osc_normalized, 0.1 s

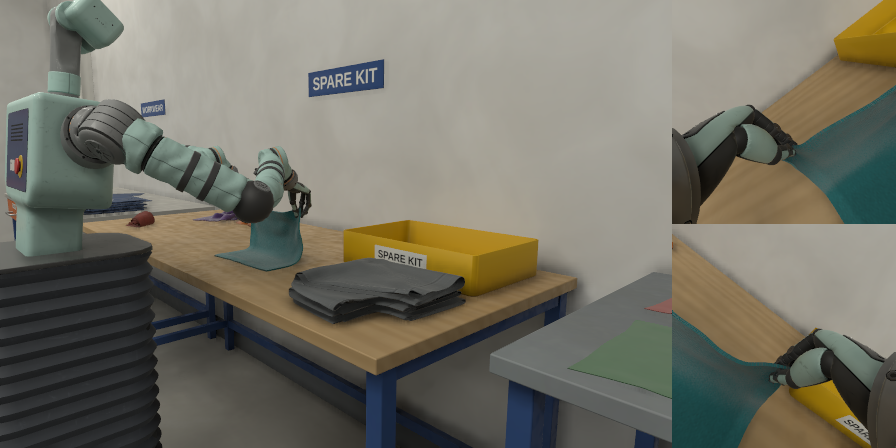R 615 -112 149, 14 21 -97, 99 -2 14, 0, tips 14 32 106, 18 45 106, 3 41 105. L 613 131 149, 14 -20 -97, -99 -2 -13, 0, tips 12 -37 104, 18 -41 105, 2 -40 106. Base. Camera -262 -1256 349, 66 74 -16, 75 -67 0

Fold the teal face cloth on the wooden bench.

[-0.039, 0.002, -0.006, 0.001, -0.020, 0.000, 1.00, 0.000, 0.000, 0.000, 0.000, 0.000, 0.000, 0.000, 0.000, 0.000, -0.039, 0.002, -0.006, 0.001, -0.020, 0.000, 1.00, 0.000, 0.000, 0.000, 0.000, 0.000, 0.000, 0.000, 0.000, 0.000, 0.000, 0.000, 0.000]
